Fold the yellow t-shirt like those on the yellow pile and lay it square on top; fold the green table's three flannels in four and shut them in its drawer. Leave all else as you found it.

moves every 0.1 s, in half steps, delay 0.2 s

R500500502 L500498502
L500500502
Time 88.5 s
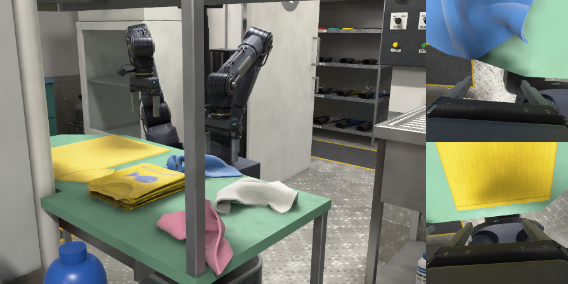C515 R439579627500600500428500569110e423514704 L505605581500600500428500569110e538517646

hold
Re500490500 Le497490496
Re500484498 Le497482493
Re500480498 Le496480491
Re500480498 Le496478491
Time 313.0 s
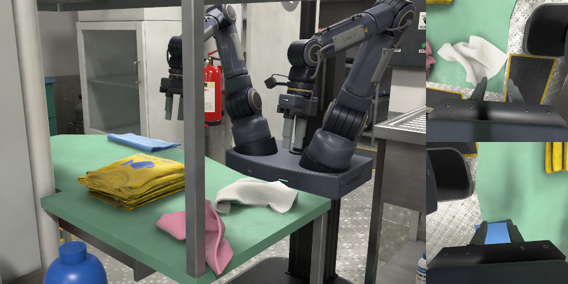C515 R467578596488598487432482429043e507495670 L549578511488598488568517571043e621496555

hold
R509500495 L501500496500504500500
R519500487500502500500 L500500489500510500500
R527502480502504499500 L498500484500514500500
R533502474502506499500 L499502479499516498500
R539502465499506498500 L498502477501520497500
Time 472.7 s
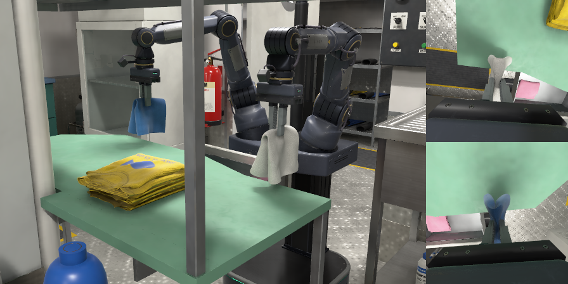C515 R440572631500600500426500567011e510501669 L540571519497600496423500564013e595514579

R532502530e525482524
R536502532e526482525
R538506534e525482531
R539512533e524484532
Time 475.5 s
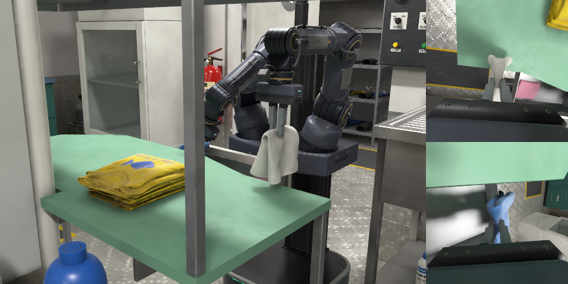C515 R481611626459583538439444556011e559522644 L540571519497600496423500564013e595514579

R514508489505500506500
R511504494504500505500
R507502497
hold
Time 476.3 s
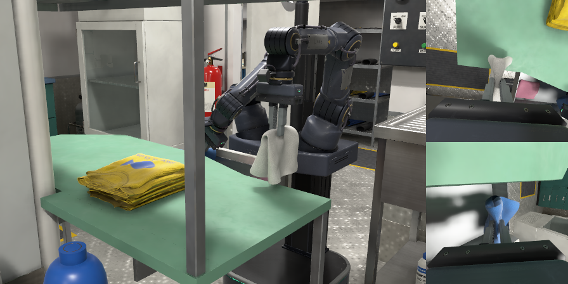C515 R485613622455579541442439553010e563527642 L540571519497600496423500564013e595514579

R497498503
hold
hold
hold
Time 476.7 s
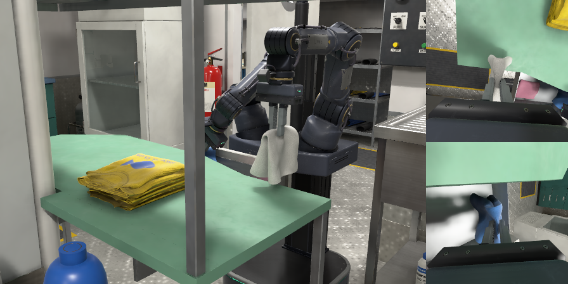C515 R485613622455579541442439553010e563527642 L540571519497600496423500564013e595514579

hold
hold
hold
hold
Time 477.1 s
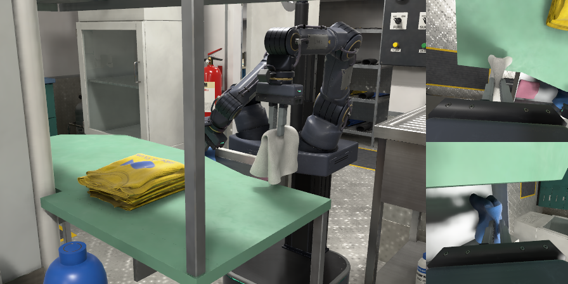C515 R485613622455579541442439553010e563527642 L540571519497600496423500564013e595514579

hold
hold
R497488505499500498500
R492478509495500494500
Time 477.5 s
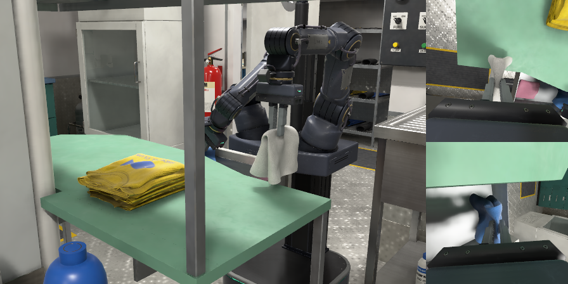C515 R485613622455579541442439553010e563527642 L540571519497600496423500564013e595514579

R489466514490500490500
R485458517487500487500
R479458522487500484500
R471460528486500483500
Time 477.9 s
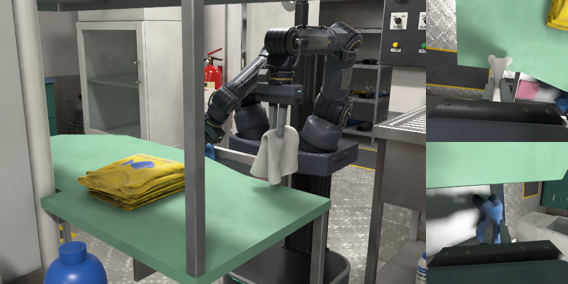C515 R484609623459583538439444556010e560521645 L540571519497600497423500564013e595514579

R464470535485500484500
R456480541486500486500
R453490546489500486500
R453498546491500489500e448476522
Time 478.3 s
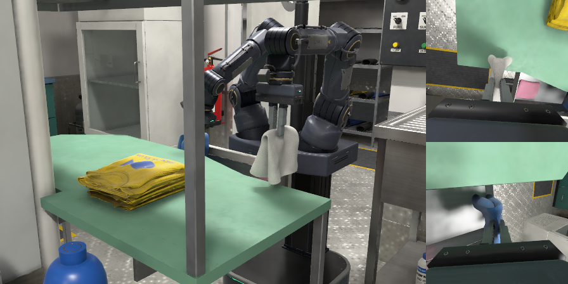C515 R477601630470591528433459561010e547507656 L540571519497600497423500564013e595514579

R456506544492500493500e458486511
R459510541e459492507
R467508532497500497500e465494505
R478506523
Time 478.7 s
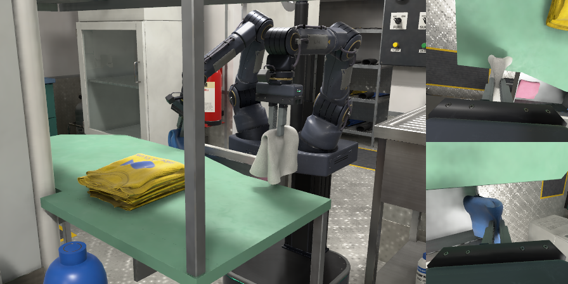C515 R468601638476594522430467564010e539503659 L540571519497600496423500564013e595514579

R489502512
hold
hold
hold
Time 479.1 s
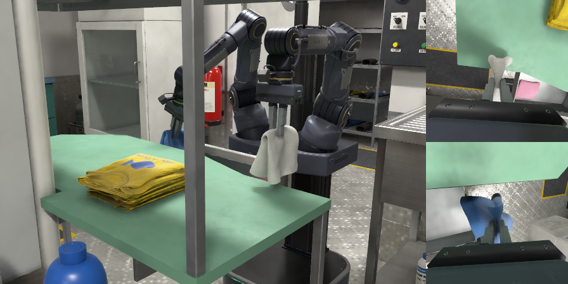C515 R462602643477595521430469564010e534502660 L540571519497600496423500564013e595514579

hold
hold
R504502499501500502500
R509504495504500505500
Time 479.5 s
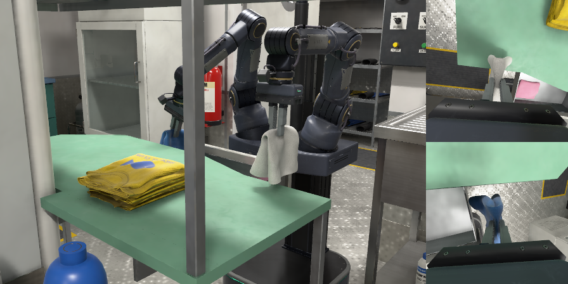C515 R462602643477595521430468564010e534502660 L540571519497600496423500564013e595514579

R514506489506500508500
R517508486508500509500
R522510482510500512500
R525512480513500516500
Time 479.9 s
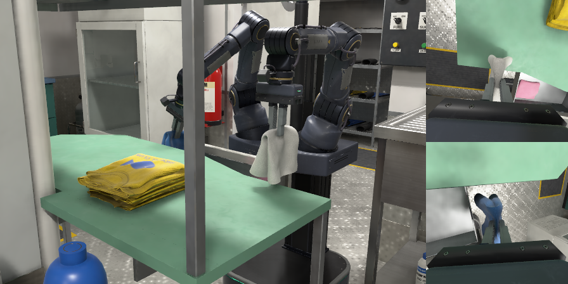C515 R464603641473593525431463563010e539506656 L540571519497600496423500564013e595514579

R525512480514500517500
R526512481514500517500
R528514477514498517500
R530518476515498516500
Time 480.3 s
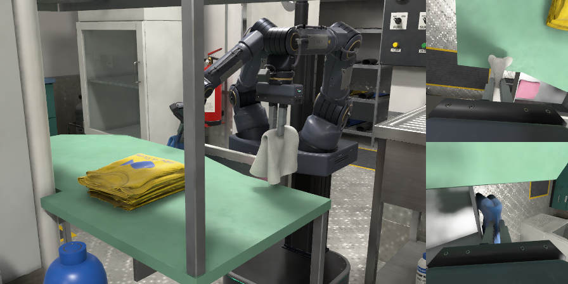C515 R470606636463586534436450558010e550514648 L540571519497600496423500564013e595514579

R531524475514500514500
R531530472511500514500
R530540476509500511500
R525546480
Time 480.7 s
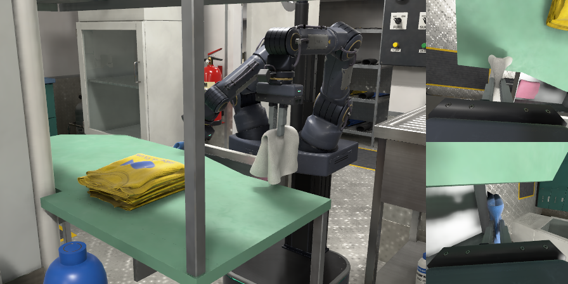C515 R476611630453578542443437552010e561526642 L540571519497600496423500564013e595514579

R523548481
R523546481e512538483
R523538481
R523526481
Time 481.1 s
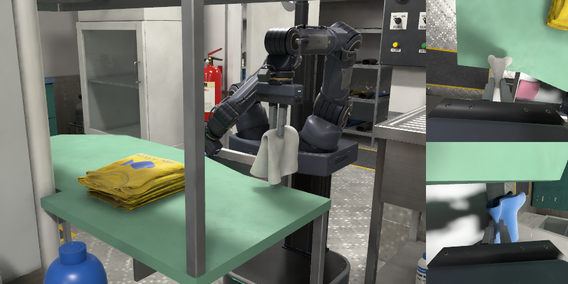C515 R481620626450574545445433550010e563533638 L540571519497600496423500564013e595514579

R519518485
R516510487
R509504495
hold
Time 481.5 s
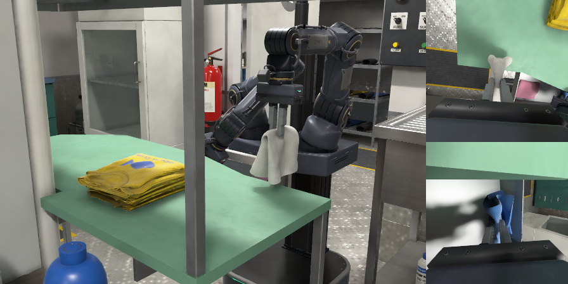C515 R486627621450575544445434550010e565538636 L540571519497600496423500564013e595514579

R500500503
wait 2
R501498502
R504498499
R506498495501500502500
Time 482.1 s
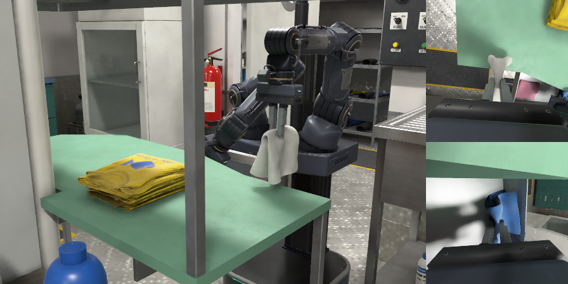C515 R487628620451575544445434550010e566539636 L540571519497600496423500564013e595514579

R511500491
R516500487
R519500485
R519500485501502502500
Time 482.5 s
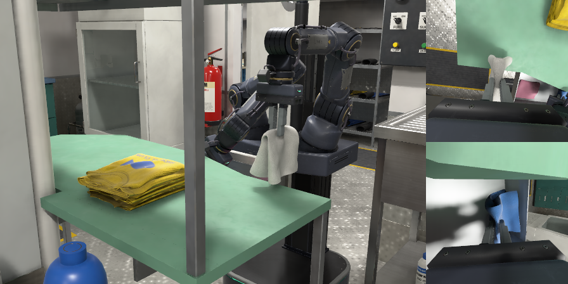C515 R490628618450574545445433550010e567540636 L540571519497600496423500564013e595514579

R518502488
R517504486
R517504486
R516506487
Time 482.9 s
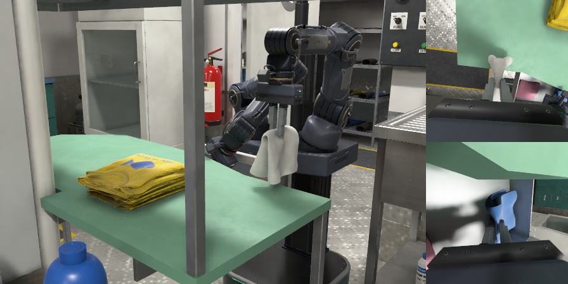C515 R494628614450574546446433550010e568542635 L540571519497600496423500564013e595514579

R512506493
R509504495
hold
hold
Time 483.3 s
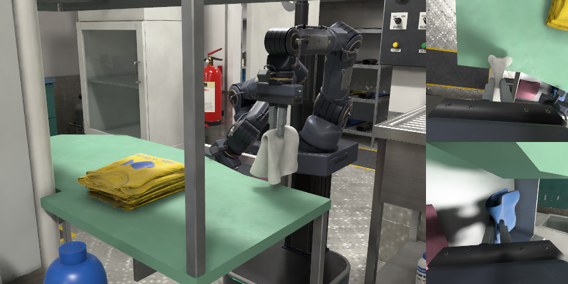C515 R497630612450574546446433550010e568543635 L540571519497600496423500564013e595514579

R498498501
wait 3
R498496504500500500504
R498494504500500500510
R497494505500500500507
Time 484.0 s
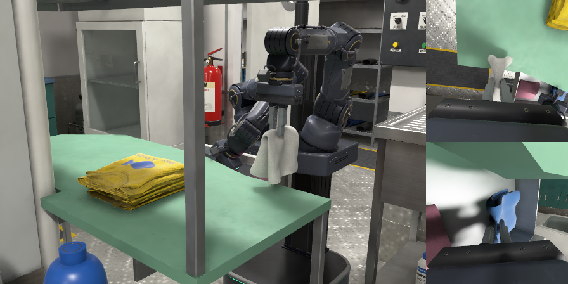C515 R497630611451574545445433550010e568543635 L540571519497600496423500564013e595514579

R495494507500500500517
R493492508
R495492507500500500524
R497494505
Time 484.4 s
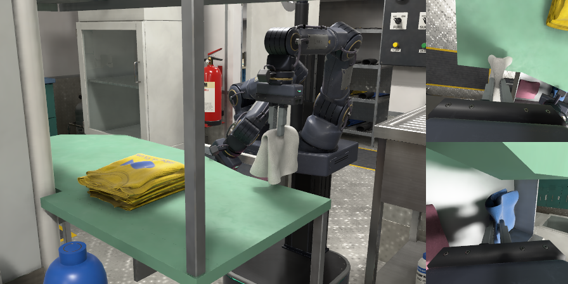C515 R496629612451574545445433550010e568542635 L540571519497600496423500564013e595514579

R498494504
R498496504
hold
hold
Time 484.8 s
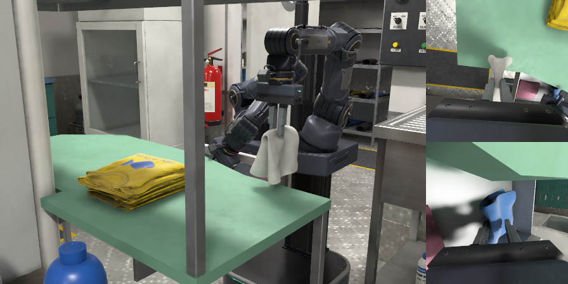C515 R495627613451574545445433550034e568541636 L540571519497600496423500564013e595514579

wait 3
R509492495497500500500
R520484486495500497503e506492508
R526478479492500491500e503482510
R528474475490500488505e496474511
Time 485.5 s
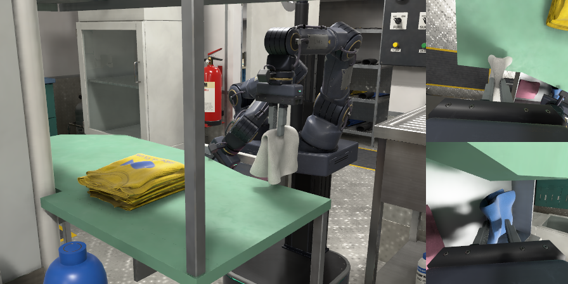C515 R496626612451575544445434551034e568540637 L540571519497600496423500564013e595514579

R530472473486500486500e489462514
R528472475483500483500e481454518
R527474476481500480500e478454518
R525476477481500480505
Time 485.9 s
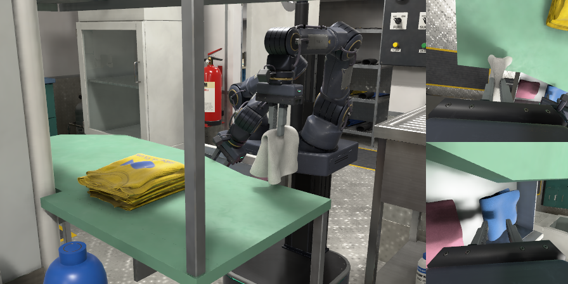C515 R502622606457582539440442555039e568535639 L540571519497600496423500564013e595514579

R527476476481500480500
R527478476482500478500
R530488473482498478500
R534496469481498480504
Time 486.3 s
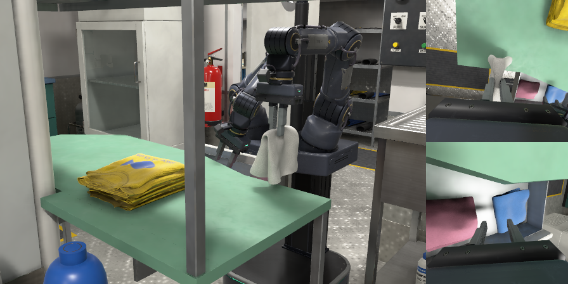C515 R508616600472593525432463563044e561523644 L540571519497600496423500564013e595514579

R536502468481496480500
R538504467482496478500
R533506468484496480500
R527504473486498483500
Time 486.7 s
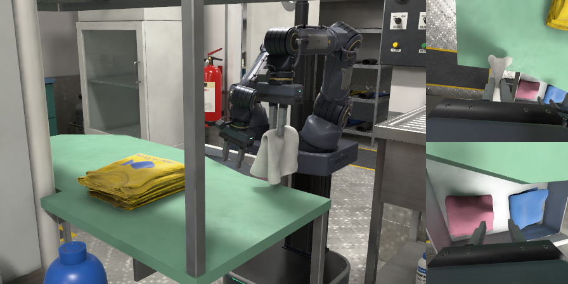C515 R516615593487599511426483565048e556518646 L540571519497600496423500564013e595514579

R522502482490498488500
R516502487491498492500e494500499
R509500495
R503498500497500497500
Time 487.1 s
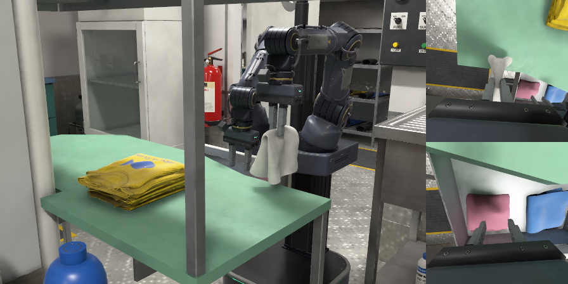C515 R521616587497600502424497565048e553517646 L540571519497600496423500564013e595514579

R498498501499500498500
hold
hold
hold
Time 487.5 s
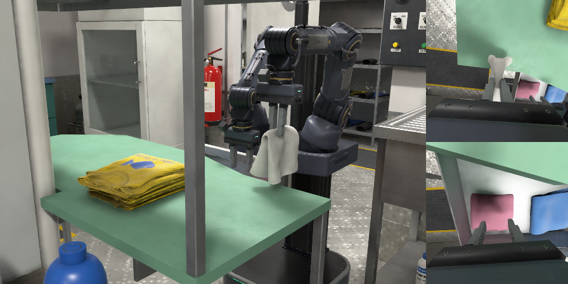C515 R522617586500600500423500564048e552517646 L540571519497600496423500564013e595514579

hold
R503510500
R506520498500500500497
R507530497
R509534495
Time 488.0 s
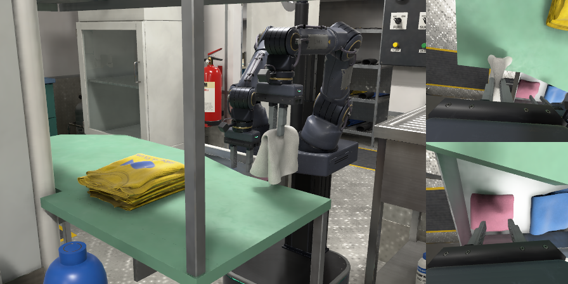C515 R522618586499600500423500564048e553518645 L540571519497600496423500564013e595514579

R511536494
R511536494
R507532497500500500497
R505522496
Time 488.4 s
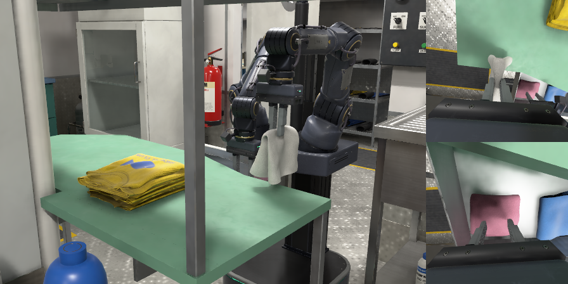C515 R524625584500600500423500564045e553521642 L540571519497600496423500564013e595514579

hold
R501502502
hold
hold
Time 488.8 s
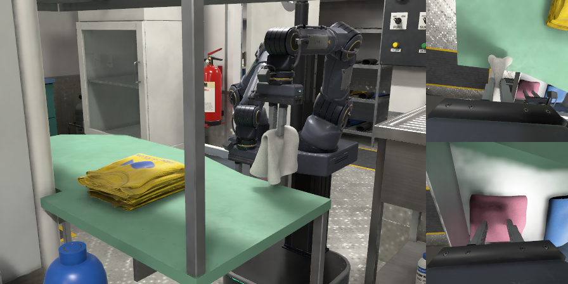C515 R525630583500600500423499564042e553525640 L540571519497600496423500564013e595514579

hold
R500502503
R500506503
R500508503
R501508502
R500508503
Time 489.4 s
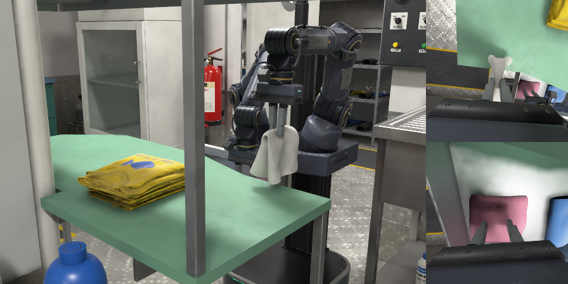C515 R525631583500600500423499564042e553525639 L540571519497600496423500564013e595514579

R500508503
R500508503
R500508503
R498508501
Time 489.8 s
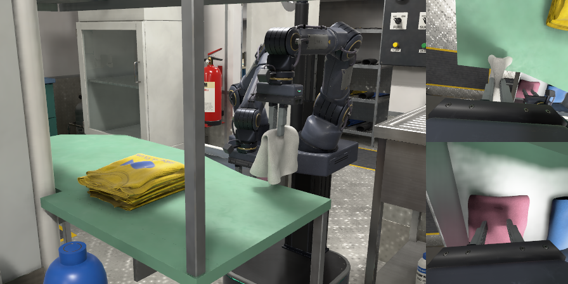C515 R526633583500600500423499564042e553526638 L540571519497600496423500564013e595514579

R500498503
hold
hold
hold
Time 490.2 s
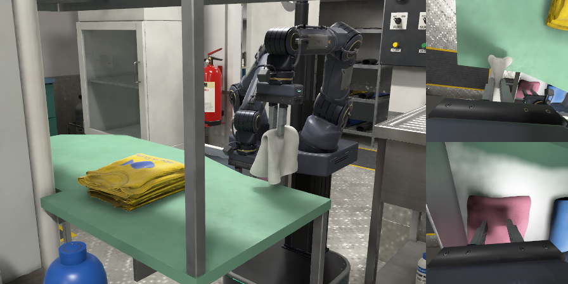C515 R525634583499600500423499564042e553526638 L540571519497600496423500564013e595514579

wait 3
R497500503
R495500507
R490500510
R487500513
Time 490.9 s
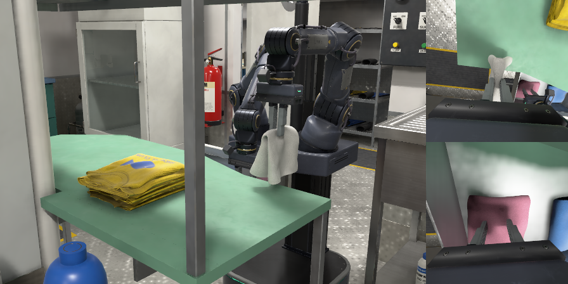C515 R525634583499600500423499564042e553526638 L540571519497600496423500564013e595514579

R487500513
R486500514
R486500514
R486500514
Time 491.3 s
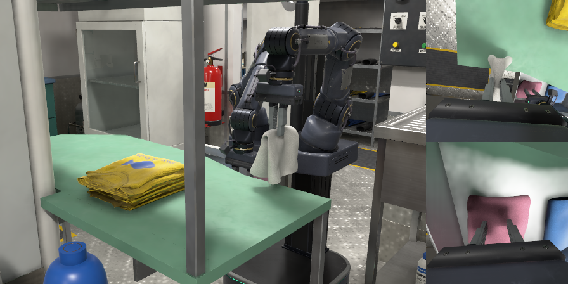C515 R522634586500600500423499564042e551525639 L540571519497600496423500564013e595514579

R487500516
R485500517
R486500514
R487500513
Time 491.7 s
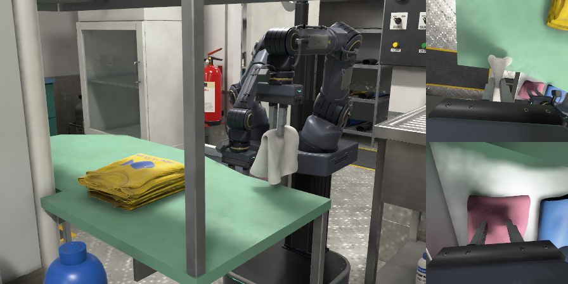C515 R520634588500600500423500564042e550523639 L540571519497600496423500564013e595514579

R490500510
R493500508
R497500505
hold
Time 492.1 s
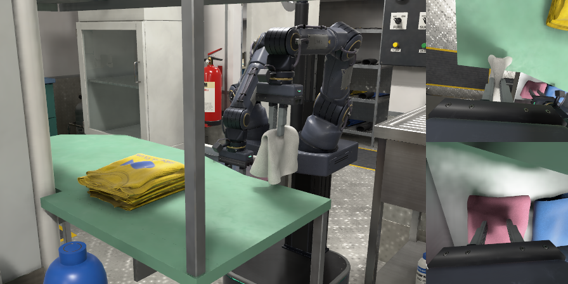C515 R517634591500600500423500564042e548522640 L540571519497600496423500564013e595514579

hold
R501492502
R501486502
R507480499
R512480496501502502500
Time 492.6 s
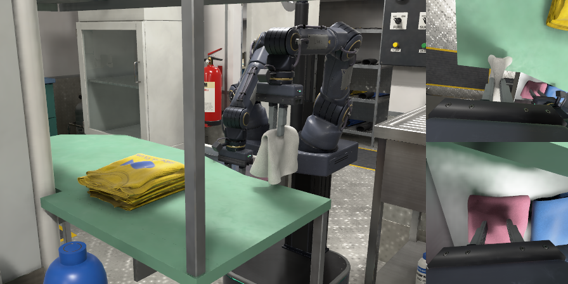C515 R517633591500600500423499564042e548522640 L540571519497600496423500564013e595514579

R518486491503506503500
R524494488504510505503
R528496487507510505500
R527498486508510507500
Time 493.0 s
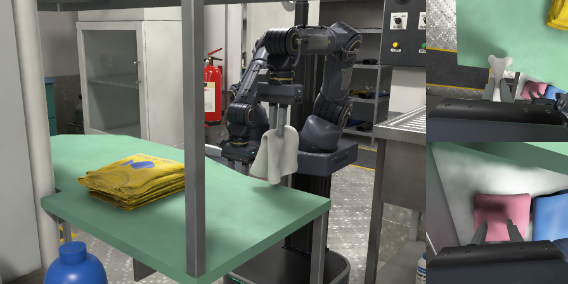C515 R521630589497600502426496567042e552522641 L540571519497600496423500564013e595514579

R524500488506510508500
R522502490505510506500
R521510491
R515520493501502502500
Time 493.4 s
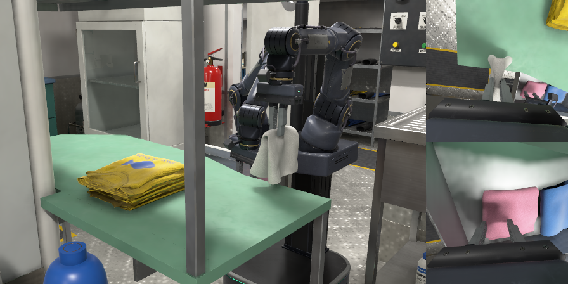C515 R527630585493599508432489572045e558527640 L540571519497600496423500564013e595514579

R509520495
R507516499
hold
R501502502
